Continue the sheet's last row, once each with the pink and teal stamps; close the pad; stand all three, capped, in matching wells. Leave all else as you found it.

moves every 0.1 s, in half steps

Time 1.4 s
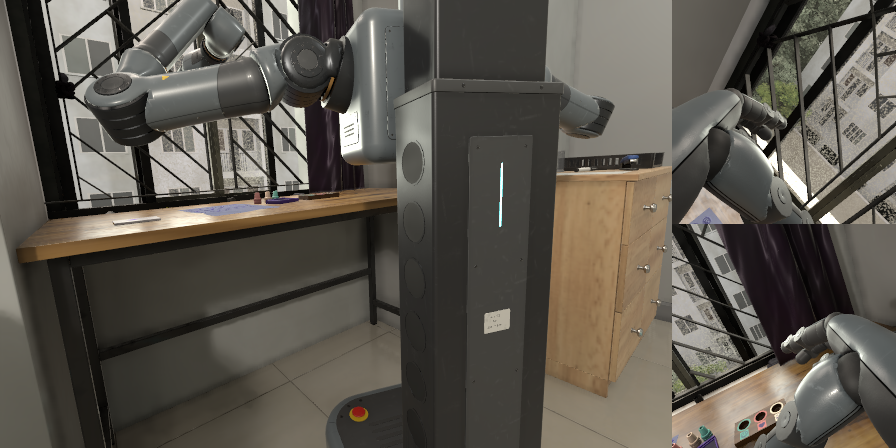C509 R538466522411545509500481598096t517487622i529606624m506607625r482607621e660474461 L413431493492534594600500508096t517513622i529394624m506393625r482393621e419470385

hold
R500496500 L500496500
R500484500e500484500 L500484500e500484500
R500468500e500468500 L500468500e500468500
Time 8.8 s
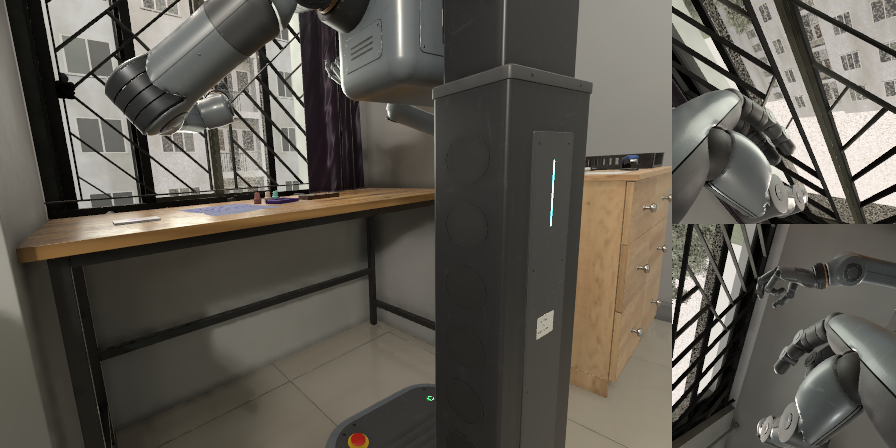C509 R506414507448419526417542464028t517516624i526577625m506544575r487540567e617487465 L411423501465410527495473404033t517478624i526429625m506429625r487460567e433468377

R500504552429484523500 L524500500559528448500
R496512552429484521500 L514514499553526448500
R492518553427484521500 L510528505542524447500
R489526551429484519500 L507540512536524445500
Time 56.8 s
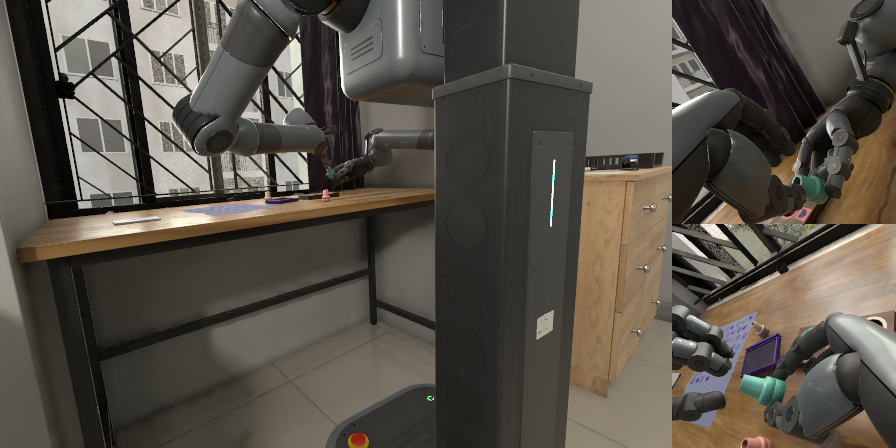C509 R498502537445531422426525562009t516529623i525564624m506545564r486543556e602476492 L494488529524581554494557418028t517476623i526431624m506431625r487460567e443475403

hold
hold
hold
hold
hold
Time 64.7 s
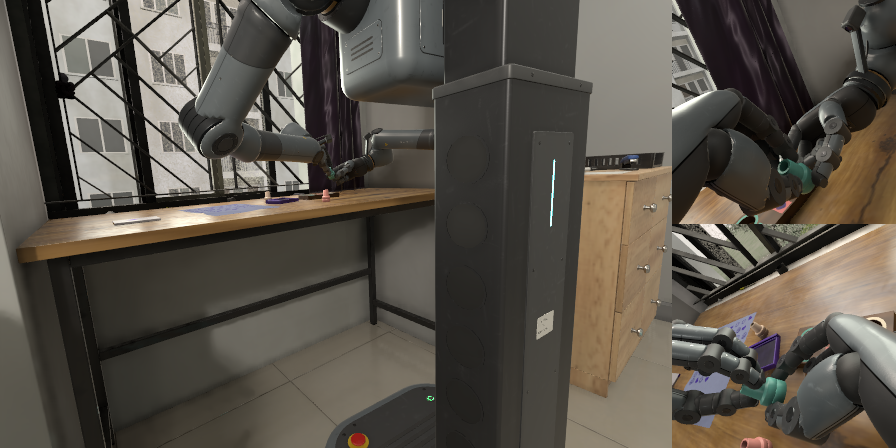C509 R498502537445531422426525562008t516530623i525564625m506545564r486543556e602476492 L495496532536578551499555416008t517467623i525440625m506446624r487459558e444476404

R500500498502498498500 Lt502482494
R500498498512498493500 Lr500499499
R500496498519498489500 Lt502481494i499512496r500499499
R500494498525500484500 Lt502481493
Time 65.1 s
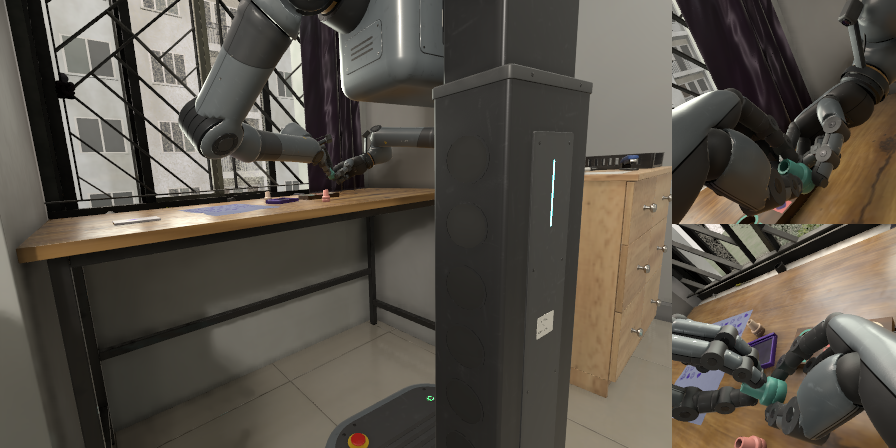C509 R498502537448539424426524563008t516530623i525564625m506545564r486543556e604474493 L495496532536578551499555416007t517467623i525440625m506446624r486458557e444476404

R498494498531500482500 Lt502480493
R498494496533498482500 Li499512495m500507496
R498494496531498482500
R498496498527498482500
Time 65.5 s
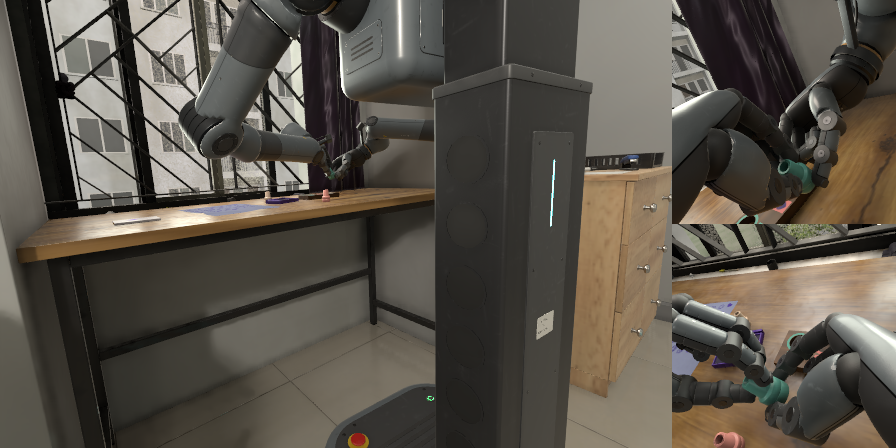C509 R497501537455562436429518568008t516530623i525564625m506545564r486543556e608470495 L495496532536578551499555416007t517467623i525440625m506447624r486457556e444476404

R500496498523498486500
R500498498513500491500
hold
hold
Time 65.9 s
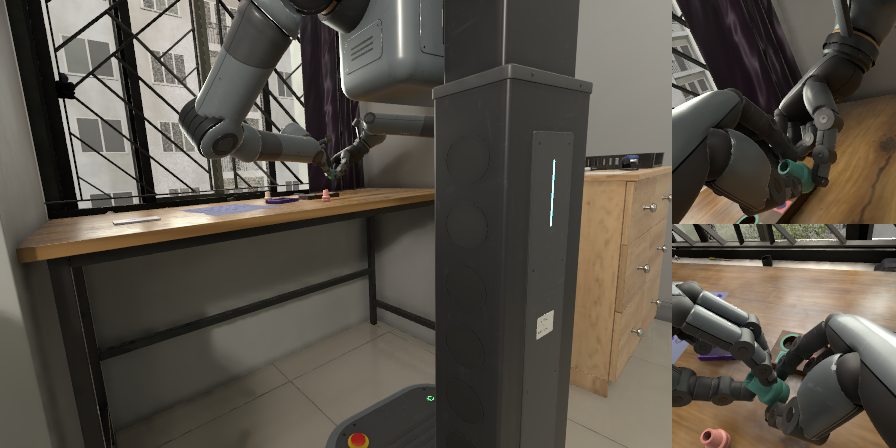C509 R497501537460572443430516570008t516530623i525564625m506545564r486543556e609469496 L495496532536578551499555416007t517467623i525440624m506447623r486457556e445476404

Lt503476491i499514495m500507496
Lt504470487i499518493m500511494
Lt504469486
Lt504468486i498519492m500512494
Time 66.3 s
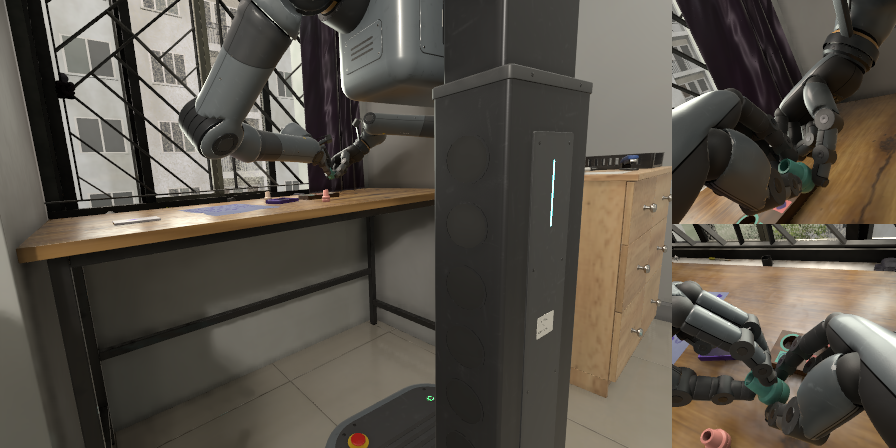C509 R497501537460572443430516570008t516530623i525564625m506545564r486543556e609469496 L495496532536578551499555416006t517466623i525440625m506447623r486457556e445476404

Li498520492
Lt503475490i499517493m500508496
Lt503478492i499516494m500506497
hold
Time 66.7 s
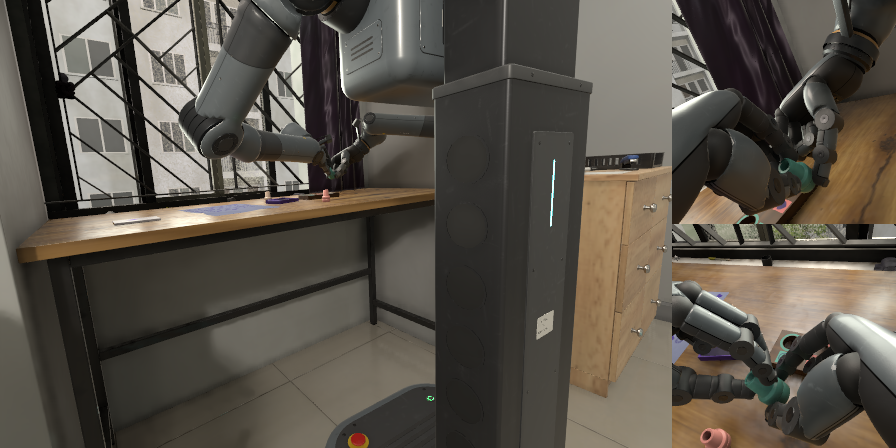C509 R498501537460572443430516570008t516530623i525564625m506545564r486543556e609469496 L495496532536578551499555416006t516466623i525440625m506448623r486457556e445476404

hold
L500496498
L498492496
L498488496
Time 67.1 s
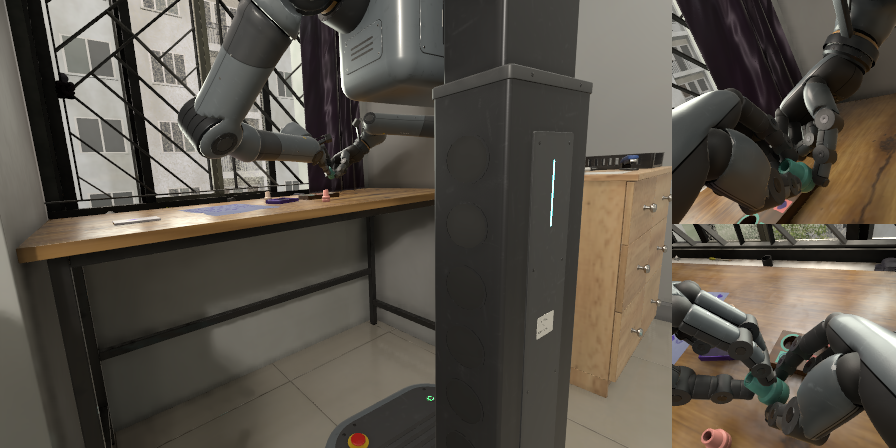C509 R497501537460572443430516570008t516529623i525564625m506545564r486543556e609469496 L495496532536578551499555416006t516466623i525440625m506448624r486457556e444476404

L498486494t504476490i499517493m500507496
Rt507527490 L498486494t505475490i498518493m500509495
L496494494t505482492i499511496m500503498
L498492496m500505497
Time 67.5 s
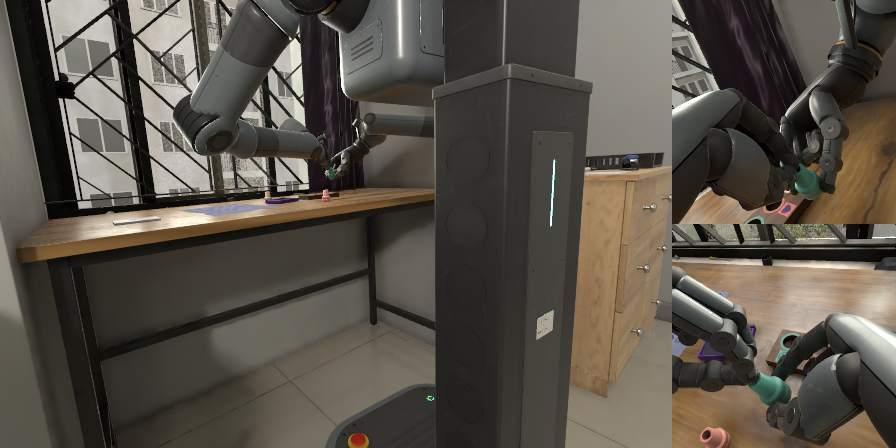C509 R498501537460572443430516570008t515530623i525564625m506545564r486543556e609469496 L494493531536578551499555416000t517457621i524448622m506451621r486457556e442474403

L496492496t503484493i500506498r500500501
L496490494t500506503i500496502m500497503r500503511
Lt500508503i500500502m500498503
L498498498
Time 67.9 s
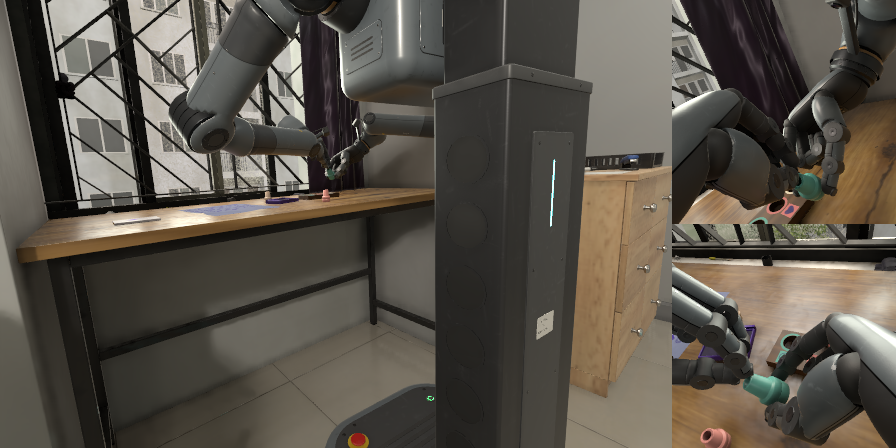C509 R497501537460572443430516570008t516530623i525564625m506545564r486543556e609469496 L493491530536578551499555416000t517460623i524445624m506449624r487460564e441473402

Li500504500
L500498498t501487496i500505497m500505497r500499499
L498490496t503474490i499510495m500510494r500500497
L493484492t504468485i499513493m500513492
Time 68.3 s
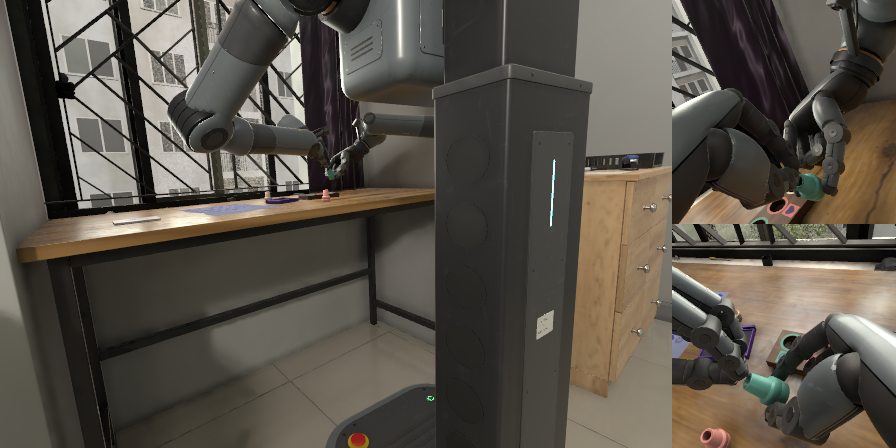C509 R497501537460572443430516570008t516530623i525564625m506545564r486543556e609469496 L493490529536578551499555416000t517458622i524448623m506451623r487460566e441473402

L491482491t504476489i499511495m500510495r500500497
L493484490t503485494i499508497m500506497r500500497
Lt501493497i500503499m500502499r500500497
Lt500501500i500499500m500499501r500500497
